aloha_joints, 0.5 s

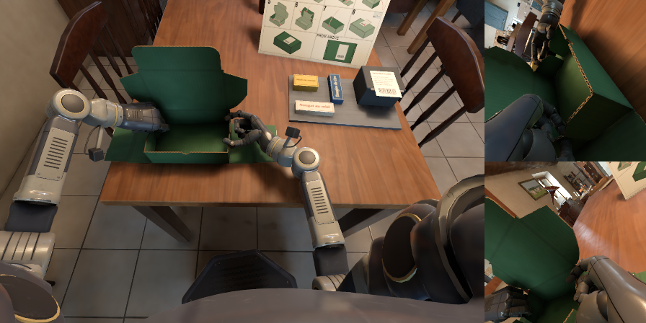R joints 31 -3 -28 93 83 -46 1, 492 -29 833, 16 98 -10, 99 -17 1, 44, tips 18 7 119, 15 87 120, 6 44 74, -10 40 66, -21 39 60. L joints 48 47 -61 78 79 -73 -90, 555 175 791, 41 -9 -91, 5 100 -7, 0, tips 17 -36 106, 20 -49 107, 7 -46 63, -10 -43 56, -22 -42 51. Torso joints 495. Base. Head -9 60. Camera 96 -11 1339, 49 -8 -87, -16 -99 0
[0.842, 0.816, -1.059, 1.353, 1.371, -1.283, -1.568, 0.00, 0.017, -0.036, 0.106, 0.020, -0.049, 0.107, 0.007, -0.046, 0.063, -0.010, -0.043, 0.056, -0.022, -0.042, 0.051, 0.537, -0.055, -0.493, 1.622, 1.440, -0.804, 0.012, 0.45, 0.018, 0.007, 0.119, 0.015, 0.087, 0.120, 0.006, 0.044, 0.074, -0.010, 0.040, 0.066, -0.021, 0.039, 0.060, 0.495, 0.000, 0.000, 0.000, -0.160, 1.052]

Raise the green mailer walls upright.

[0.836, 0.813, -1.061, 1.332, 1.370, -1.278, -1.580, 0.01, 0.022, -0.051, 0.098, 0.022, -0.035, 0.097, 0.007, -0.046, 0.063, -0.010, -0.043, 0.056, -0.022, -0.042, 0.051, 0.526, -0.026, -0.503, 1.548, 1.490, -0.775, -0.044, 0.43, 0.012, 0.009, 0.119, 0.015, 0.087, 0.120, 0.006, 0.044, 0.074, -0.010, 0.040, 0.066, -0.021, 0.039, 0.060, 0.494, 0.000, 0.000, 0.000, -0.160, 1.051]
